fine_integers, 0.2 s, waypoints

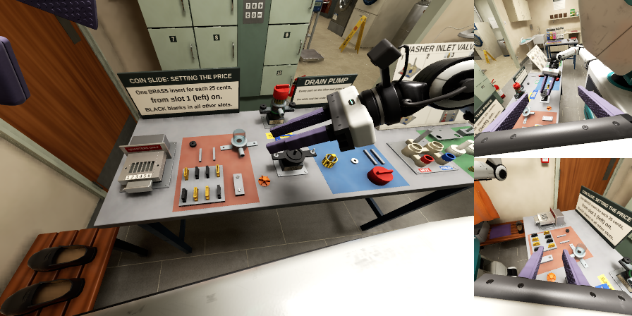R 379 -159 192, 35 72 -59, 87 -49 -9, 48. L 295 73 426, 7 -89 -45, -100 -9 3, 128. Base. Head -13 52. Camera 144 -17 452, 61 -14 -78, -22 -98 0
37922,-15950,19189,-21136,-11749,-9970,4837,29478,7262,42633,16331,-14629,9818,12800,0,0,0,-2206,9003

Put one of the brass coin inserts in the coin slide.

36904,-15135,20259,-20730,-11590,-9928,4837,29476,7263,42635,16337,-14630,9822,12800,-9,-2,-1,-2215,8996
